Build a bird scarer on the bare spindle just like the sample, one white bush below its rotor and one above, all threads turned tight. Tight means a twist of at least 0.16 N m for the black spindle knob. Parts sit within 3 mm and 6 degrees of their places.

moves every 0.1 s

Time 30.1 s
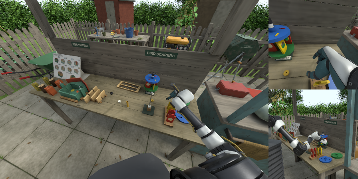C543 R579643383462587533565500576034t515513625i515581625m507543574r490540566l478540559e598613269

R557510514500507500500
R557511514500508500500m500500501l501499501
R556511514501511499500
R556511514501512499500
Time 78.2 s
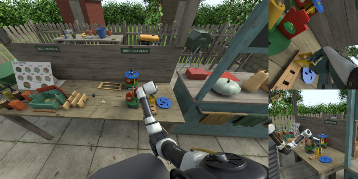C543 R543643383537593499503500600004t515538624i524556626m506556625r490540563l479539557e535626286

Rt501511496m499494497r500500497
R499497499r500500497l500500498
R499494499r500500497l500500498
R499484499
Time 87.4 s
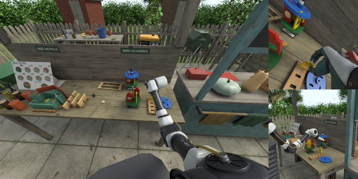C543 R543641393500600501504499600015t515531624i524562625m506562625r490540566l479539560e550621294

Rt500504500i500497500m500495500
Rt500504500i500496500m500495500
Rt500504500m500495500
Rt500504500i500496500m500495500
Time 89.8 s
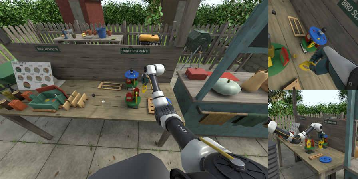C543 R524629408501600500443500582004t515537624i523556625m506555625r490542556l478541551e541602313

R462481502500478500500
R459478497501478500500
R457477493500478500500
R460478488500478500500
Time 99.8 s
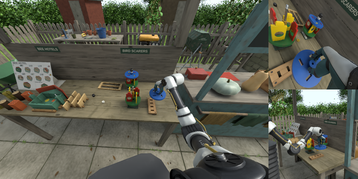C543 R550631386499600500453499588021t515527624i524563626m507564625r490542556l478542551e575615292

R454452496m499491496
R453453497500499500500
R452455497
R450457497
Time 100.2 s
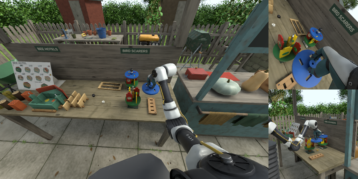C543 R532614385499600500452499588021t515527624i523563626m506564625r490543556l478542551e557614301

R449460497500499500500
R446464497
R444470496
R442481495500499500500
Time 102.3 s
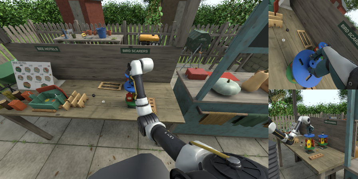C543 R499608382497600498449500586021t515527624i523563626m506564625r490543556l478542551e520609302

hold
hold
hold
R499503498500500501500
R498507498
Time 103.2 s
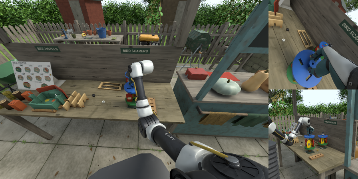C543 R499611382496600498449500586021t515527624i523563626m506564625r490543556l478542551e521611301

hold
R499502499
R499509499500500501500
R499513498
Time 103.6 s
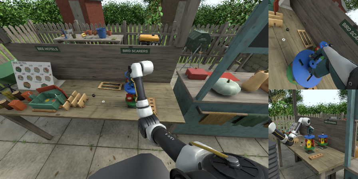C543 R499613382496600498449499586021t514527624i524563625m506564625r490543556l478542551e521611301

R500512499
R500510499
R499507499
R499500499500500501500
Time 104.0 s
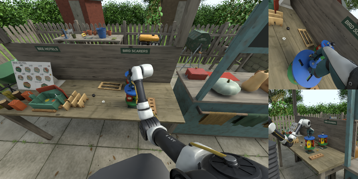C543 R499617382495600498449500586021t514527624i524563625m506564625r490543556l478542551e522613299

hold
hold
Rt504521494
hold
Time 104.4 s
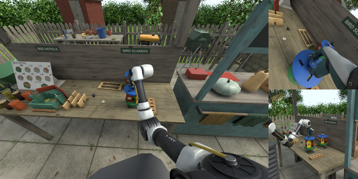C543 R499617382494600498449499586021t514527624i524563625m506564625r490543556l478542551e522613299

hold
R499499498501502499500
R499502498501503498500
R498506498501503499500
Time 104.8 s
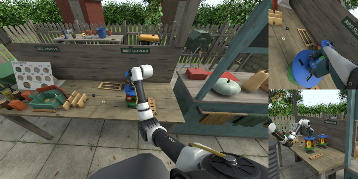C543 R499618382496600499451499587021t515527624i524563625m506564625r490543556l478542551e521614298

R499508498500502499500
R499508498500503500500
R499505499500505500500
R499503499500506500500
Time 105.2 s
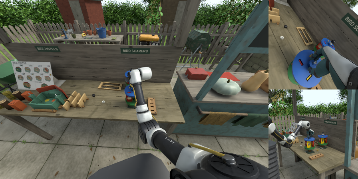C543 R499621382496600499455499589021t515527624i524563625m506564625r490543556l478542551e521615296

R499501498500505500500
R499500498500504500500
hold
hold
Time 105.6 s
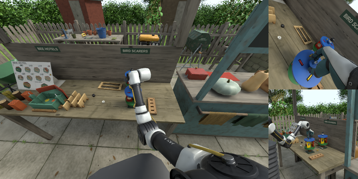C543 R499622382496600499460499592021t514528624i524563625m506564625r490543556l478542551e520616295

hold
Rt502511497i499494498m500495498
Rt499500500i500499500m500499500
Rt500498500i500502500m500502500
R499496499t500496500i500504500m500504500
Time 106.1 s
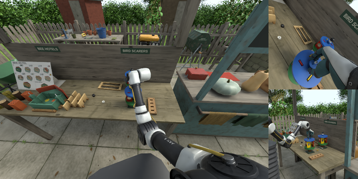C543 R499622382496600499460499592025t514525624i525564625m506565625r490543556l478542551e520616295

R500486499t501491500i500512500m500511500r500499502l500499501
R501475499t501490500i499513500m500512500r500500504l501498505
R503467499t501494500i499509500m500508500r500499504l500499503
R508467498l501499505
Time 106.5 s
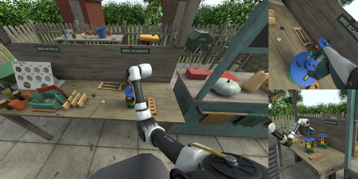C543 R500614382496600499460499592046t515516624i524577625m506577625r490542560l478540555e519613298

R523473498501500499500r500497504l500499504
R537481497501501498500m501500500r500498505
R540488497500501497500l500499502
R532492497
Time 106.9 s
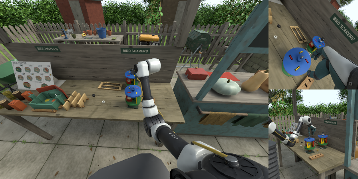C543 R513607382498600500461500592046t515516624i524577625m507577625r490540565l478539559e528612303

R518495497r500500501l501500501
hold
hold
hold
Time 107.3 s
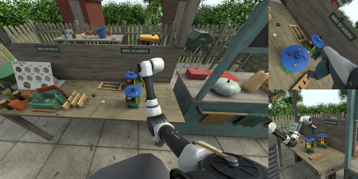C543 R516606382499600499461500592046t515516624i524577625m507577625r490540566l479539559e532612303

hold
B501502499
B502507498
B504514496
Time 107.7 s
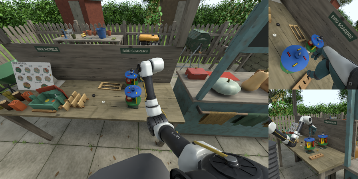C543 R515607382498600499461500592046t515516624i524577625m507577625r490540566l479539559e531612303

B507523494
B510530492
B513538489
B515545487
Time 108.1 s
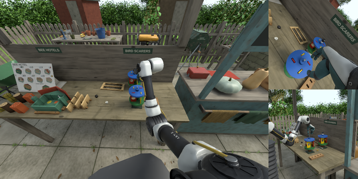C543 R515606382499600499461500592046t515516624i524577625m507577625r490540566l479539559e532612304

B517551486
B518556484
B520560483
B522564482
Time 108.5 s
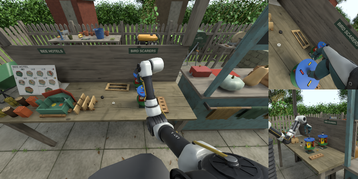C543 R515606382498600499461500592046t515516624i524577625m507577625r490540566l479539559e534612304

B523568481
B523570480
B524572479
B525572479
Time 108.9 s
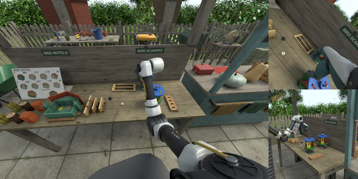C543 R516606382499600499461500592046t515516624i524577625m507577625r490540566l479539559e535612304

B525572480
B524570481
B523568481
R500498499 B521565481
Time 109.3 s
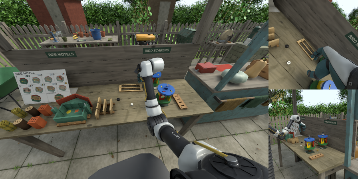C543 R516607382499600499461500592046t515516624i524577625m507577625r490540566l479539559e536612304

B520562482
B519557484
B517551486
B515544487
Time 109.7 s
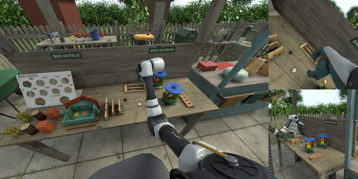C543 R517606382499600499461500592046t515516624i524577625m507577625r490540566l479539559e536612304

B513538489
B510532491
B507523494
B505516495
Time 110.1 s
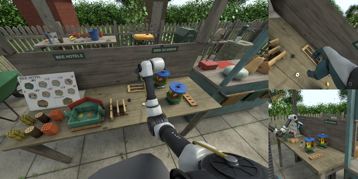C543 R517606382499600499461500592046t515516624i524577625m507577625r490540566l479539559e535612304

B503508497
hold
hold
hold
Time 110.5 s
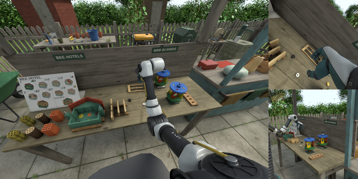C543 R516607382498600499461500592046t515516624i524577625m507577625r490540566l479539559e532612303

hold
hold
hold
hold
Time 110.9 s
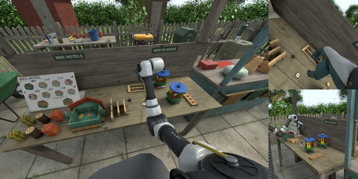C543 R516606382499600499461500592046t515516624i524577625m507577625r490540566l479539559e532612304

hold
R502512498
R505527498
R508543498
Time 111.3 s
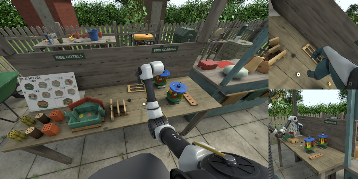C543 R517613382499600499461500592046t515516624i524577625m507577625r490540566l479539559e534614301

R509550498
R510555497
R510556497
R510555497
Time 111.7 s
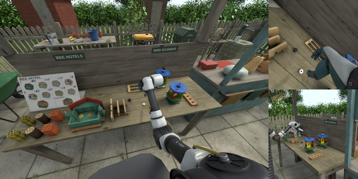C543 R521634381499600499461500592046t515516624i524577625m507577625r490540566l479539559e540622292

R510555498
R509552498501501499500
R508547498
R504534498
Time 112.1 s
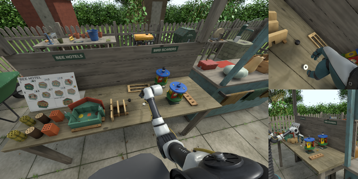C543 R524654381499600499461500592046t515516624i524577625m507577625r490540566l479539559e545627285

R503522498
R500511499
R500506498
hold
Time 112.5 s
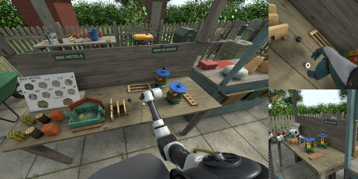C543 R525659381499600500461500592046t515516624i524577625m507577625r490540566l479539559e545628283

R499498499
hold
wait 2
R499509499t500505500i500495500m500495500
R499519500
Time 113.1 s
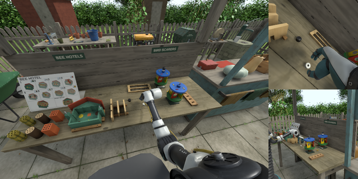C543 R525661381499600500461500592041t515518624i524575625m507575625r490540566l479539559e545628283

R500526500500499499500t500505500i500495500m500495500
R500522500t500504500i500495500m500495500
R500514499t500504500i500495500m500495500
Rt500504500i500495500m500495500
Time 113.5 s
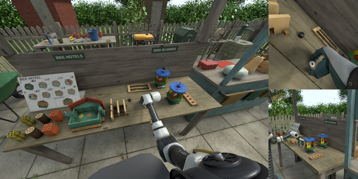C543 R525669381500600500460500592031t515522625i524568625m507568625r490540566l479539559e545629282

R500501499t500505500i500495500m500495500
Rt500505500i500495500m500495500
Rt500506500i500495500m500495500
Rt500507499i500495500m500495500
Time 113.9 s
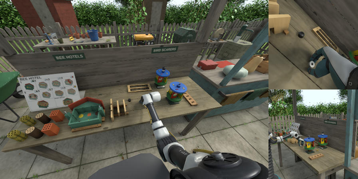C543 R525669382500600500460500592023t515524625i524562625m507562625r490540566l479539559e545629282

Rt500508499i500495500m500495500
Rt500508499i500495500m500495500
Rt500502500i500494500m499500500
Rt500504499i499498499m500499499
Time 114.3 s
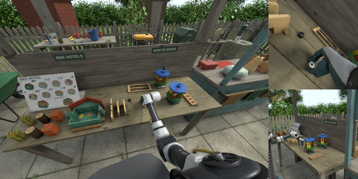C543 R525668382500600500460500592018t516526625i524558626m506559626r490540566l479539559e545629282

Rt500509498i499498499m500497499r500500499l500500499
Rt501515496i499496498m500495498r500500497l500500497
R500500499i499495498
R500497499t501514497i499494498m499494498r500500497l501500497
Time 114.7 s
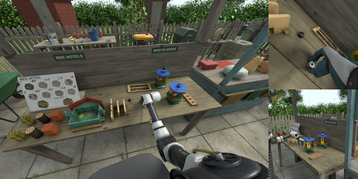C543 R525669382500600500460500592016t516528624i524558625m506559625r490540563l479539557e545629282

R501486499r500500497l501501498
R504472500l501501498
R516461503i499493498m500493497r500500497l500500498
R528457506
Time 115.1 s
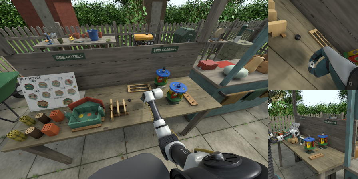C543 R529659382500600500461500592016t516528625i524558626m506559626r490540560l479540554e547628283

R539457508r500501497l500500498
R542457508
R543457507
R543457507r499501499l500501499
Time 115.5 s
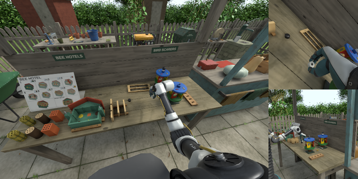C543 R544643386500600500461500592015t515528625i524558626m506559626r491541557l479540552e562622289

R544458506
R546459505
R546459504r500501499l500501499
R546459504
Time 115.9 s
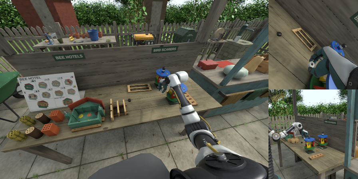C543 R562628388500600500460500592015t515528625i524558626m506559626r490542556l478541551e579612293

R546461505
R546462506
R547463508
R548464509
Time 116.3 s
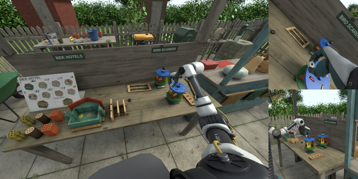C543 R579615392500600500460500592015t515528625i524558626m506559626r490542556l478542551e591599296

R546468510
R543473511
R530487508
R517500504
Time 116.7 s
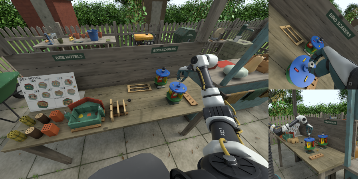C543 R594607396500600500460500592015t515528625i524558626m506559626r490542556l478542551e594589301

R505507500
R501505499
R499501498
hold
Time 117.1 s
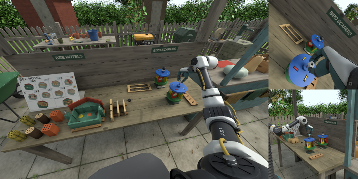C543 R595609396500600500461500592015t515528625i524558626m506559626r490542556l478542551e594589301

hold
hold
R499501498
R499503497
R499504497
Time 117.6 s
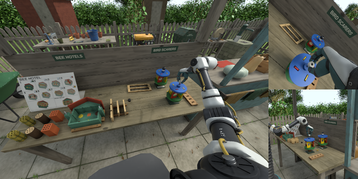C543 R595611396500600500461500592015t515528625i524558626m506559626r490542556l478542551e594590301

R499502498
R499501498
hold
hold
hold
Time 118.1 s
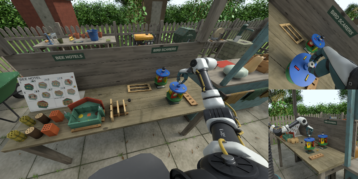C543 R595612396500600500461500592015t515528625i524558626m506559625r490542556l478542551e594590300

R499505498
R499512497
R499514497
R499510497
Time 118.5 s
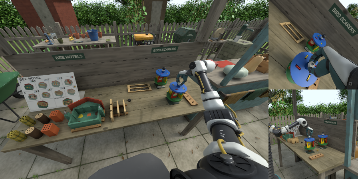C543 R595616395500600500461500592015t515528625i524558626m506559626r490542556l478542551e595591299

R499506497
R498503498
Rt503513497r500501500
hold
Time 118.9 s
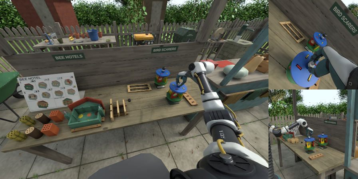C543 R595617395500600500461500592015t515528625i524558626m506559626r490543556l478542551e595592298

hold
R499498497t502506499i499497499m500496499
Rt499500500i500499500m500499500r500499500
R499497497t500498500i500502500m500502500
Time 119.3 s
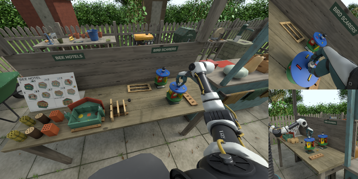C543 R595617395500600500461500592017t514527625i525559626m506560626r490542556l478542551e595592298

R499495498t500496500i500504500m500504500
R499485498t501491499i501514499m500512499r500499502l500499501
R496476499t500484499i500521499m500522498l501497503
R480482499500498500500t500489499m500517499r500499506l501498505
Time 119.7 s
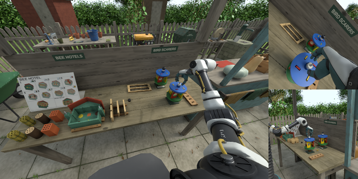C543 R594612395500600500460500592046t515515624i525576625m506577625r490541558l479540553e595591299

R463498498500497500500t500495500i499509500m500508500r500499504l500499503
R449513498500495500500l500500502
R445519498500495500500r500500502l500500502
R442523498500494500500
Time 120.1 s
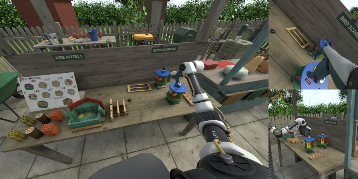C543 R576617395500600500455500589053t515513624i524581625m506581625r490540563l478539557e588597300

R442523498500495500500r500500502
R443523498500495500500r500500502l500500502
R444522498500495500500r500500502
R444522498501494500500r500500502
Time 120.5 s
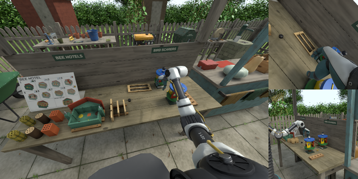C543 R555627394500600500449500586053t515513624i524581625m506581625r490540565l478539559e574608301

R443522498501494500500l501500501
R443523498500495500500
R443522499500495500500
R443523499500495500500
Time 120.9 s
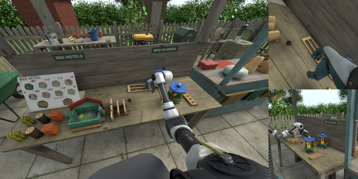C543 R533636394500600500443500582053t515513624i524581625m506581625r490540566l479539559e556614301

R444522498500495500500
R444522498500495500500
R443522498501494500500
R443523498501494500500
